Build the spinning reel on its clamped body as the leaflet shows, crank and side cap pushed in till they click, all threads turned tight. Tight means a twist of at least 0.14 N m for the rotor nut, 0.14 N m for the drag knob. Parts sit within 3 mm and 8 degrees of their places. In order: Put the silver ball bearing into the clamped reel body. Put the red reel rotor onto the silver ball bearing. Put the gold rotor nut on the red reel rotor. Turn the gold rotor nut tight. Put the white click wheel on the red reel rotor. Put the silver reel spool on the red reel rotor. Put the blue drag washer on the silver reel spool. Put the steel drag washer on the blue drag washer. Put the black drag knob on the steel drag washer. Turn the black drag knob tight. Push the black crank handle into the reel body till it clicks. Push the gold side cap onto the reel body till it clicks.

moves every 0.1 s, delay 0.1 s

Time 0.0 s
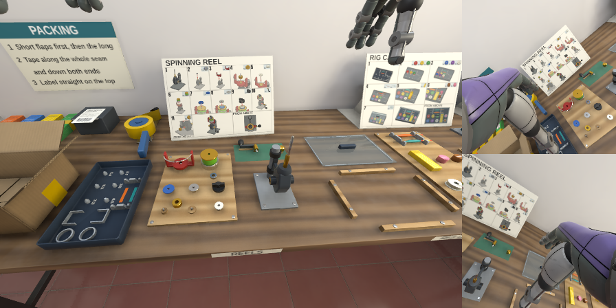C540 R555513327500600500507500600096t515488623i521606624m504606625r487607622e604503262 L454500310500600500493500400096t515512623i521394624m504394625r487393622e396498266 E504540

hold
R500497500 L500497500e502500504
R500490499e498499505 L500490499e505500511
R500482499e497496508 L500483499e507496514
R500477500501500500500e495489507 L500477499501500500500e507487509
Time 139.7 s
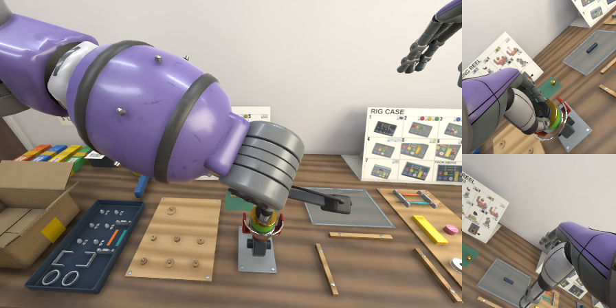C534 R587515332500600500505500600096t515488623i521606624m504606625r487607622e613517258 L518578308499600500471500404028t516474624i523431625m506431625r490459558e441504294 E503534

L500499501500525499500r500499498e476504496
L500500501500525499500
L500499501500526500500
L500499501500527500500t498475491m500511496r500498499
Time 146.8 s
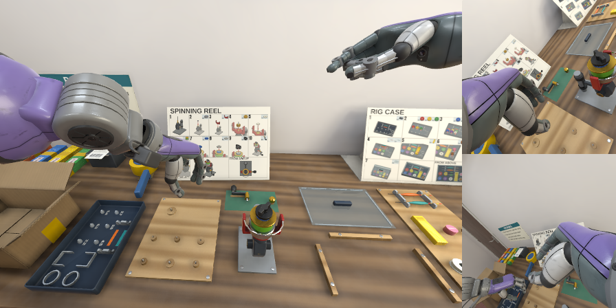C534 R542509322405527483483505598015t515526625i515568625m506544575r490540566e621536248 L477571319500600499446500416033t515477624i524429625m506429625r490460566e395511270 E503534

R506470499478505546500
R516475507474507547500
R525479515471508547500
R534485523468509546500
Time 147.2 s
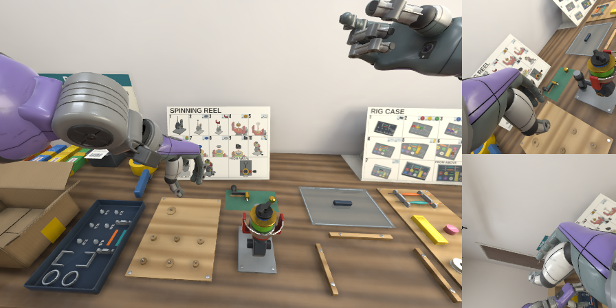C534 R544495322407464491482524595015t515526625i515568625m506544575r490540566e623540242 L477570319500600500446500416033t515477624i524429625m506429625r490460566e395511269 E503534

R540489528468509544500
R543493530468508544500
R544499531469506545500
R542506531469505544500e499502503
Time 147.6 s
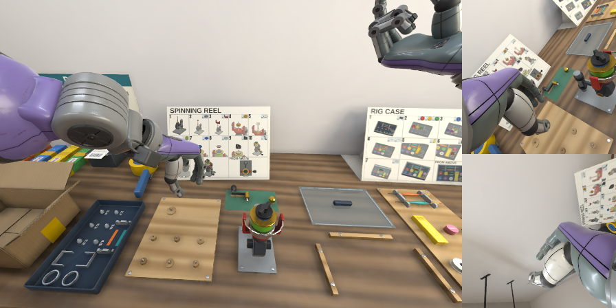C534 R563488335451419531467550580015t515526625i515568625m506544575r490540566e624541238 L477570319500600500446500416033t515477624i524429625m506429625r490460566e395511270 E503534

R538516529467504542500e498503506
R530527525466503540500
R521536519466501539500
R511539512466500535500e498501505
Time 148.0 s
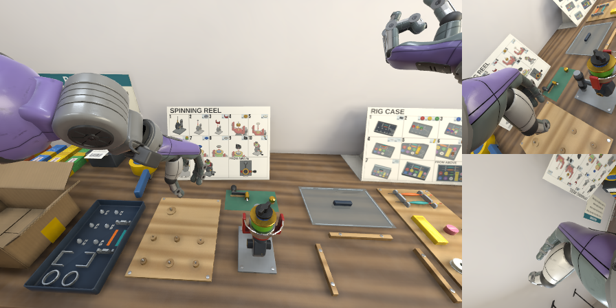C534 R581496350505431572436553556015t515526625i515568625m506544575r490540566e623543240 L477570319500600499446499416033t515477624i524429625m506429625r490460566e395511270 E503534

R504545507465499533500e498503505
R497549501464498532500e498503506
R495551495463499530500
R494553490461500529500
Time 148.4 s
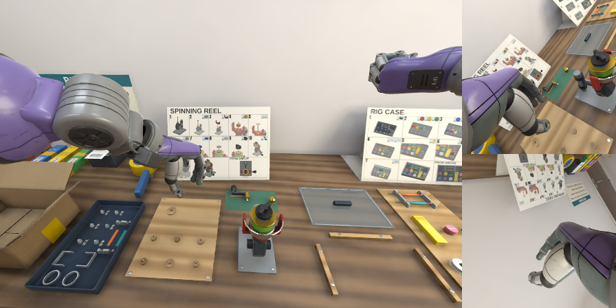C534 R584518354527486595412536531015t515526625i515568625m506544575r490540566e623544242 L477571319500600500446500416033t515477624i524429625m506429625r490460566e395511270 E503534

R495554485459501528500
R495554479457502527500
R495548474458503525500
R495539471460503522500
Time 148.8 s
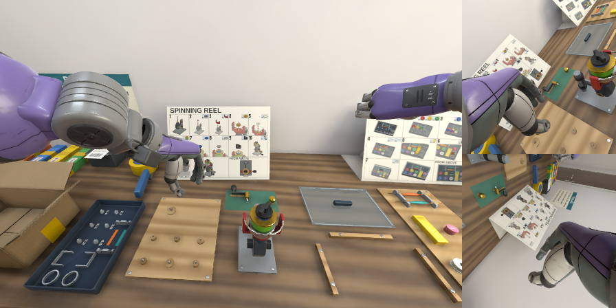C534 R582543346520553582402510518015t515526625i515568625m506544575r490540566e622544244 L477570319500600500446500416033t515477624i524429625m506429625r490460566e395511269 E503534

R494531469462502519500
R494522469466501517500
R495515471470501514500
R495509474474500511500
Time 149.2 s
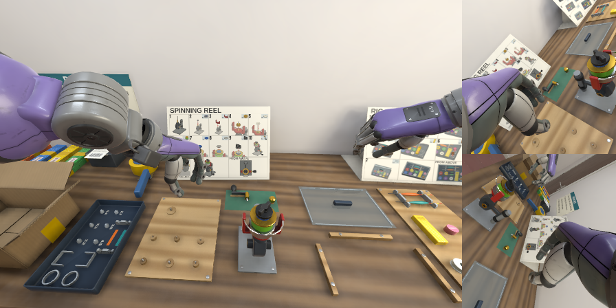C534 R578559331500592540403491521015t515526625i515568625m506544575r490540566e621546246 L477570319500600500446500416033t515477624i524429625m506429625r490460566e395511269 E503534

R496505477478499509500
R497502482483499508500
R498501485486499506500
R499500489490499504500
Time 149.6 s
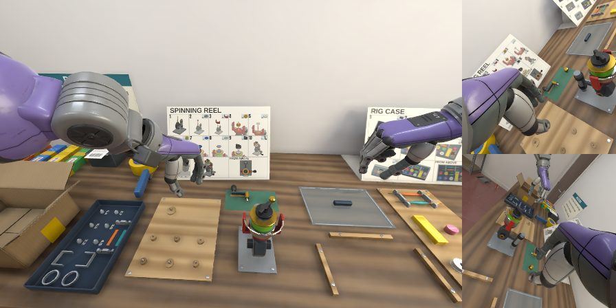C534 R576562320485599507404484524015t515526625i515568625m506544575r490540566e620546248 L477570319500600500446500416033t515477624i524429625m506429625r490460566e395511269 E503534

R500499494494499502500
R500500497
hold
hold
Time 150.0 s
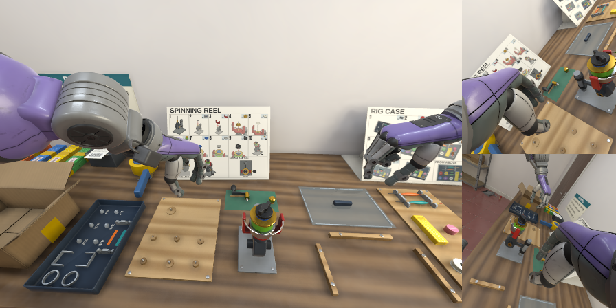C534 R576562316481598497405483525015t515526625i515568625m506544575r490540566e620547248 L477570319500600500446500416033t515477624i524429625m506429625r490460566e395511269 E503534

hold
B506500500
B520500500
R500501503 B535500499
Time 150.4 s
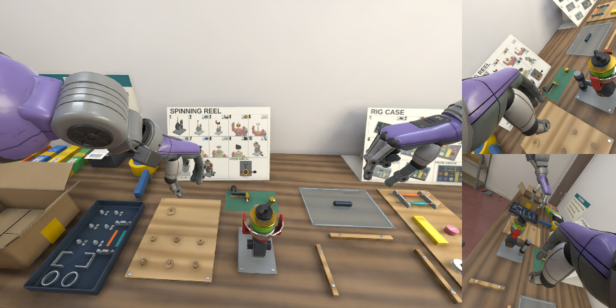C534 R576561316481598498405483524015t515526625i515568625m506544575r490540566e620547249 L477570319500600500446500416033t515477624i524429625m506429625r490460566e395511270 E503534

B542500499
B540500500
B530500500
B513500500
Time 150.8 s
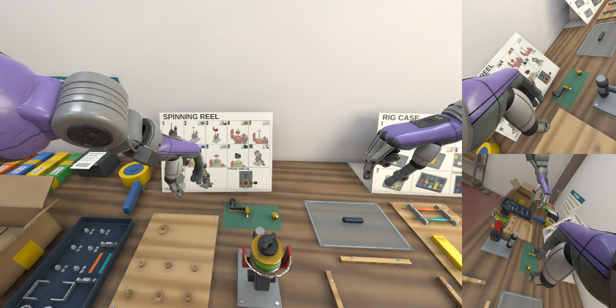C535 R576562316481598497405483525015t515526625i515568625m506544575r490540566e619546246 L477570319500600499446499416033t515477624i524429625m506429625r490460566e394511267 E503534

hold
hold
hold
hold
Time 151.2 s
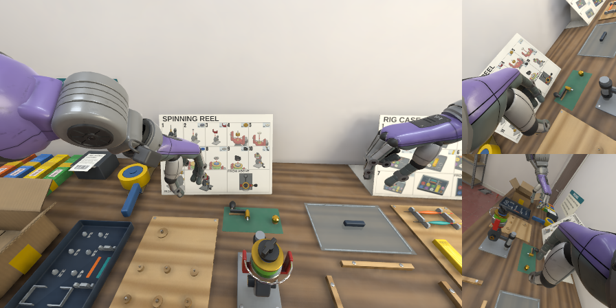C534 R576562316481598497405483524015t515526625i515568625m506544575r490540566e620547249 L477570319500600500446500416033t515477624i524429625m506429625r490460566e395511270 E503534

hold
hold
hold
R491507504500499500500
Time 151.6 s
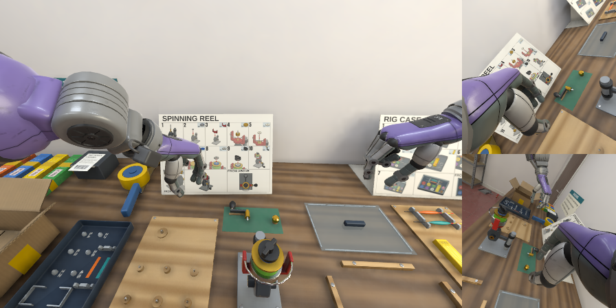C534 R576562316481598497405483525015t515526625i515568625m506544575r490540566e620547249 L477570319500600500446500416033t515477624i524429625m506429625r490460566e395511270 E503534

R480515509500498501500
R468523515500496501500
R458530519500495501500t500499500i500501500
R453534521501495501500
